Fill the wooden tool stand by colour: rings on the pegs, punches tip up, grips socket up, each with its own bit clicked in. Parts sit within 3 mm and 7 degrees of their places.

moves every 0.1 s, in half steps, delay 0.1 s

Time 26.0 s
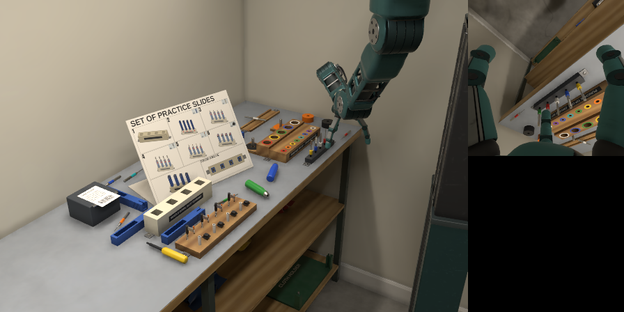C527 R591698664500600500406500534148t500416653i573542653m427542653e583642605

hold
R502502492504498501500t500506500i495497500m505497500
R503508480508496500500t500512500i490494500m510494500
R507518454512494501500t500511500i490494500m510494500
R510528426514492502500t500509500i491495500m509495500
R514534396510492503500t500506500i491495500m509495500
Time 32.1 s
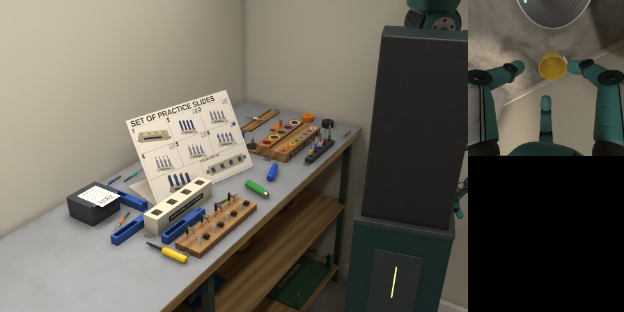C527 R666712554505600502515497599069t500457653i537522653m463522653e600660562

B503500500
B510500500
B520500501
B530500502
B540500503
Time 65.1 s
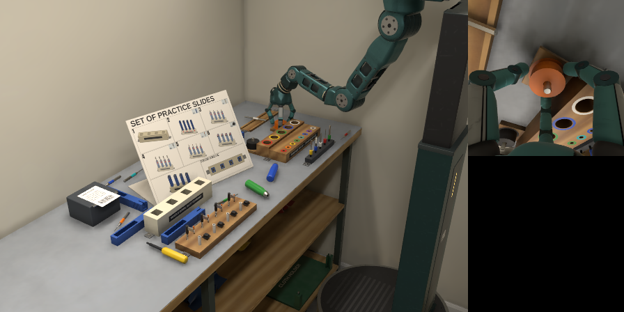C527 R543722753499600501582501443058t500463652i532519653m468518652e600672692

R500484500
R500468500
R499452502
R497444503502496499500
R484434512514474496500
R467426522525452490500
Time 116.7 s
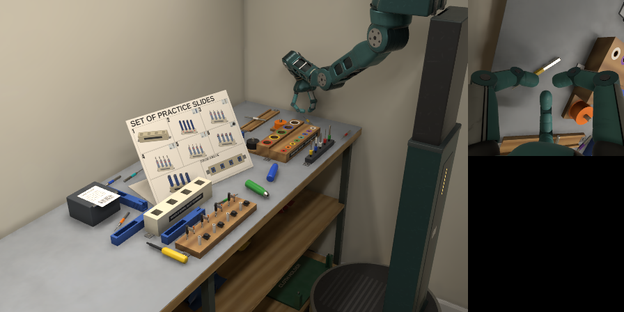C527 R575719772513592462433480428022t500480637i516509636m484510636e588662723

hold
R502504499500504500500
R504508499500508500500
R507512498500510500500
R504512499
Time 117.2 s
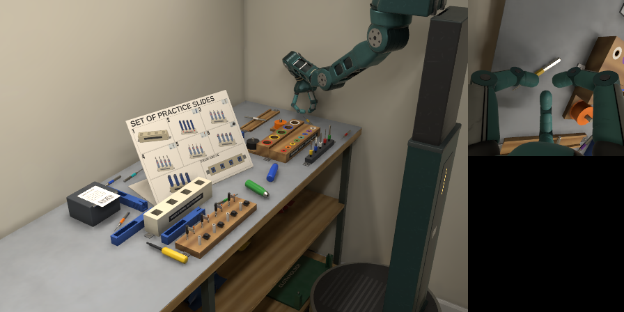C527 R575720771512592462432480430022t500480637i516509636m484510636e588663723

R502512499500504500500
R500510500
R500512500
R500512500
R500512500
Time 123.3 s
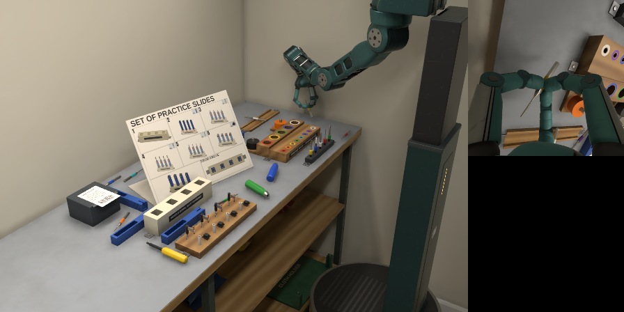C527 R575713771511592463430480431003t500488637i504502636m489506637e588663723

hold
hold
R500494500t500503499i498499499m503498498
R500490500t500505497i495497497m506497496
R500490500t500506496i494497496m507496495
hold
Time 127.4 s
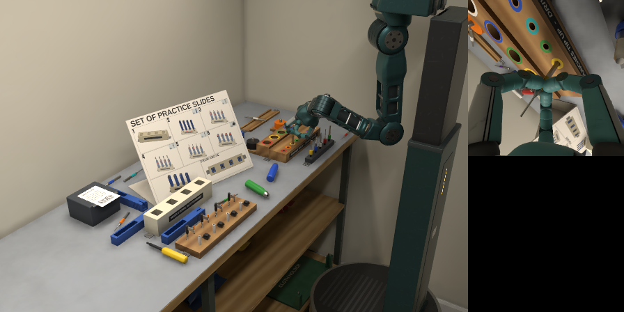C527 R551709698458583538474529408002t500488637i503502635m489506637e630693666

R500512500
R500512500i497499499m508494493
R500512500
R500512500
R500510500
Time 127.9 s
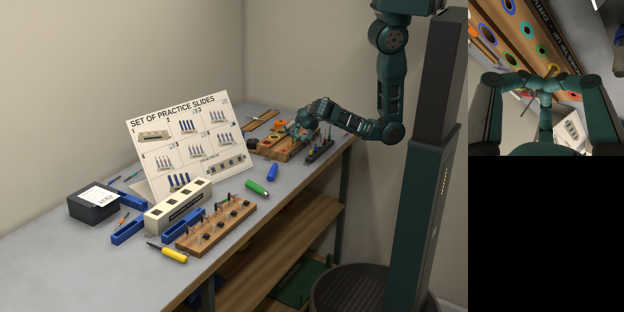C527 R551713698458583538474529408002t500488637i503502635m489506637e632693666

R500510500
R500512500i498499500m508494493
R500512500m508494493
R500512500m508494493
R500510500m508494493
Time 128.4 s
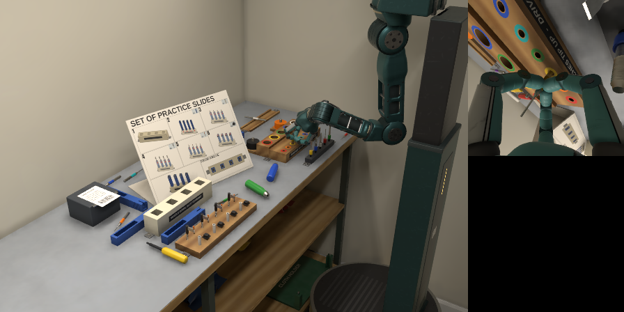C527 R551715698458583538474529408002t500488637i503502636m489506637e633693666

Rm508494493
Rm508494493
Rm508494493
Rm508494493
Rt500504497i499499500m504497496
Rt500501500i499500500m501500500
Rt500499500i501500500m499500500
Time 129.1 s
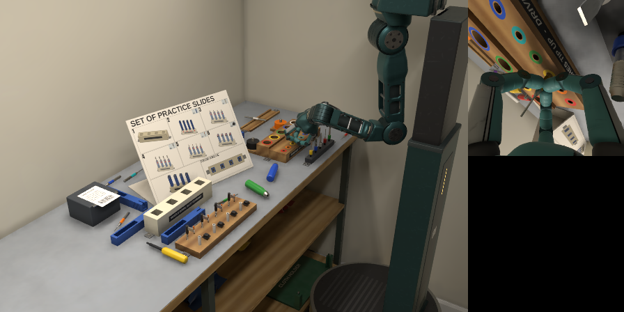C527 R551717698458583538474529408002t500488637i503502636m489506637e633693666

Rt500498500i502501500m498501500
Rt500497500i503502500m498501500
Rt500494499i511506500m494503499
Rm496502499
Rt500497499i508505501m498501499
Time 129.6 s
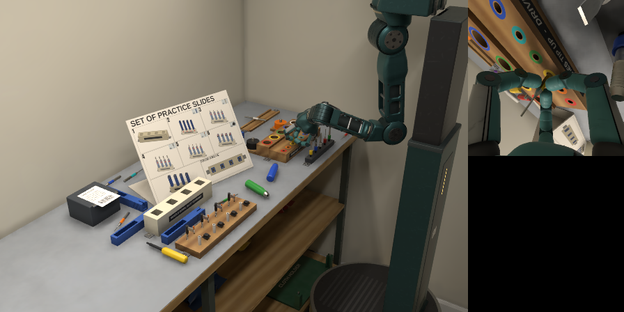C527 R551716698458583538474529408014t500483637i510506636m485509637e633693666

hold
hold
Rt500501500
hold
hold
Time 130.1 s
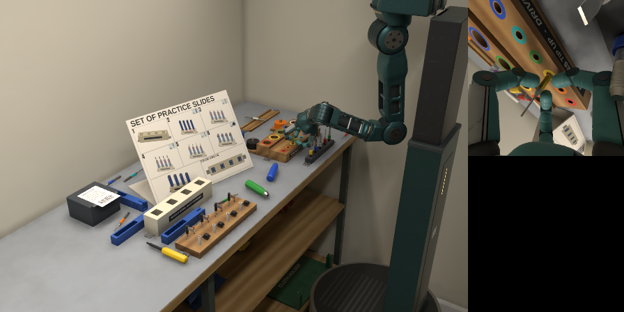C527 R551716698458583538474529408020t500482636i515509636m484509636e633693666

hold
R500488500t500498500i502501500m499501500
R500474500
R500458500
R500448500
R500436500
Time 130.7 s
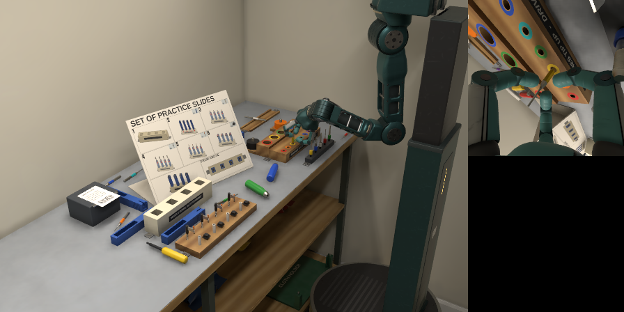C527 R551712698458583538474529408022t500480637i517510636m483510637e632693666

R496428499499502504500
R474426497489510524500
R450432492479518546500
R433438494472526557500
R426444498469528558500
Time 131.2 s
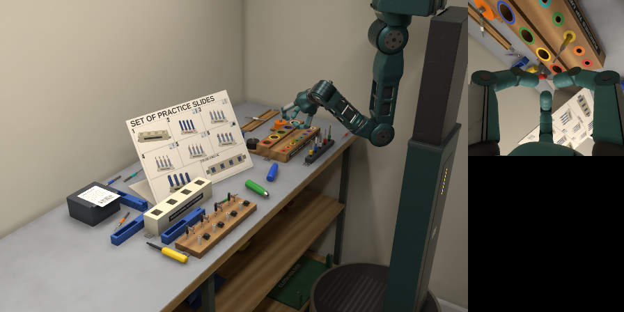C527 R546694697447578535464517408023t500480637i517510637m483510637e621694665

R424446504468530555500
R425446508466532555500
R421440515468530555500
R419434523469530558500
R423432531470530556500
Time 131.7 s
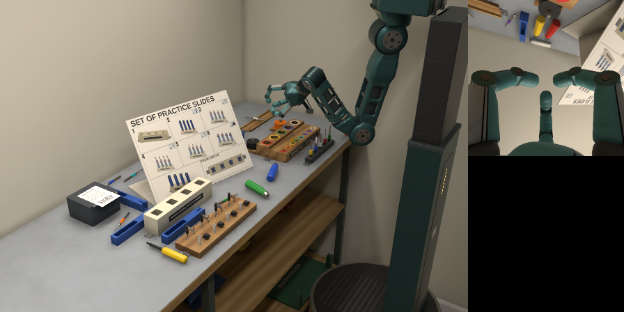C527 R525679698423554534444469423023t500480637i517510637m483510637e604692665

R428432536470532556500
R432434541469534554500
R437438547465534552500
R444444553463536550500
R450450559462536548500
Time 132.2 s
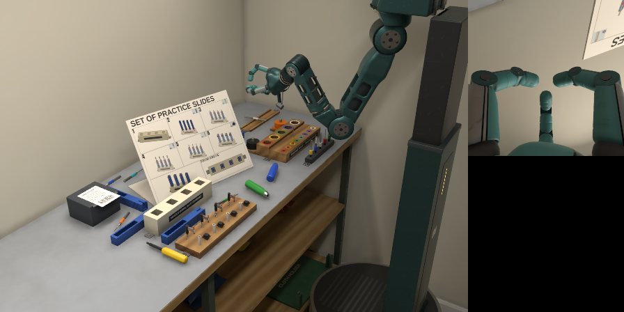C527 R507661708415525547453425454023t500480637i517510637m483510637e586687669

R456458560461538545500
R461464564459540543500
R469474566458540540500
R475482568456542538500
R479490567453544535500
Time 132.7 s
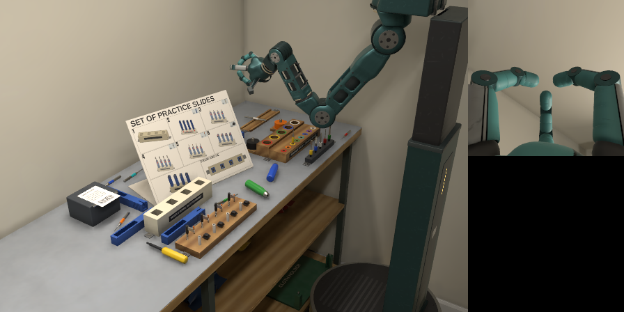C527 R496651725428514568479402497023t500480637i517510637m483510637e572678676

R484498564452544530500
R491506562453544526500
R496514559452546524500
R502518554452548522500
R505522549451548520500
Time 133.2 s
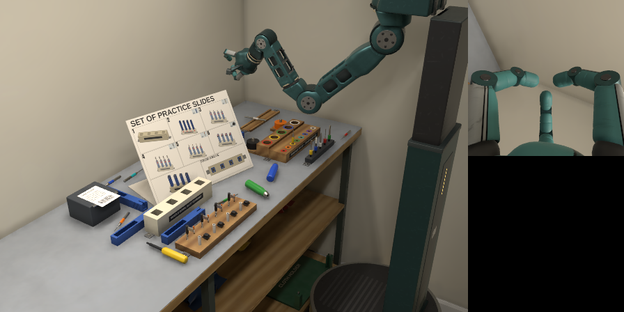C527 R493651742454530584513409539023t500480637i517510637m483510637e562668686

R511526542450548515500
R515530537451550513500
R517532528452550509500
R519532520450550507500
R523528515451552505500
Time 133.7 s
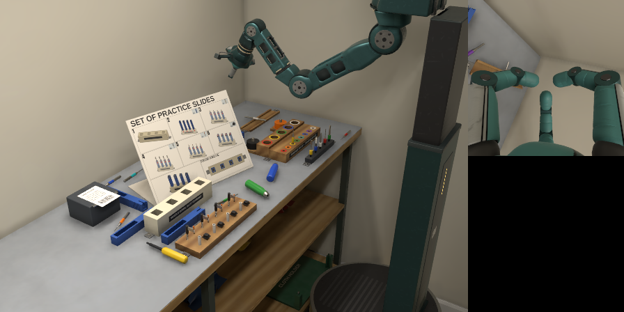C527 R496659752485561578546435560023t500480637i517510637m483510637e557657696

R525528509451554505500
R515522504453554506500
R505518504454554510500
R498512501456554511500
R495512496456554511500
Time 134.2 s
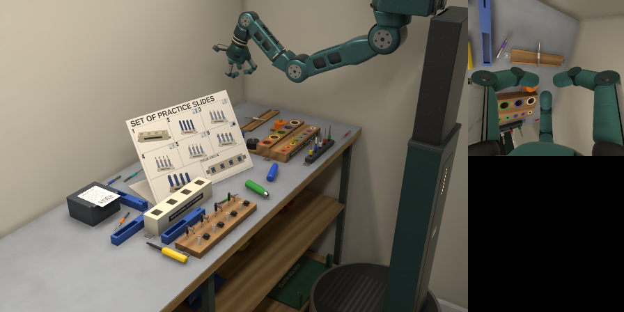C527 R501666753510588546577464552023t500480637i517510637m483510637e555646707

R491508493454554510500
R490506491454554508500
R484506489455554506500
R482510489455550504500
R484514491464540502500
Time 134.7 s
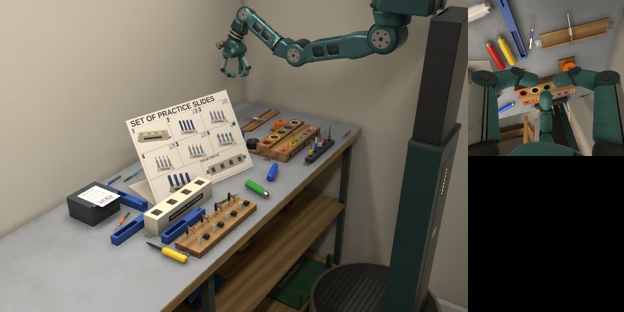C527 R499669750515599501597485520023t500480637i517510637m483510637e555634716

R487514496477528502500
R492510498489514501500
R496504499
hold
hold
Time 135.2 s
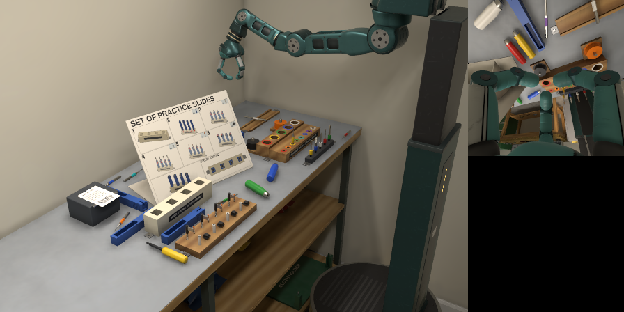C527 R496672748512597478599488501023t500480637i517510637m483510637e556627719

hold
R500506500e500508500
R500516500e500518500
R500530500e500532500
R500540500e500542500
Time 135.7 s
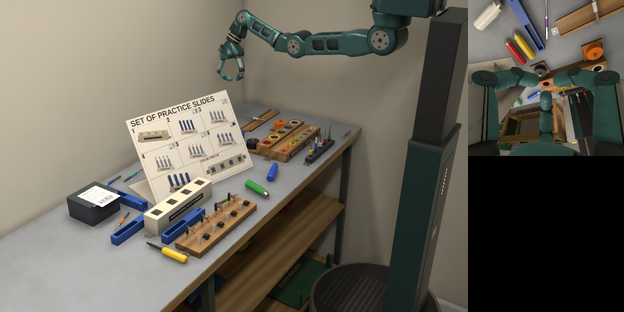C527 R496673748512597479599488501023t500480637i517510637m483510637e556629719

R500550500e500550500
R500558500e502554499
R500560500e502554499
R500554500e500550500
R500548500e500548500
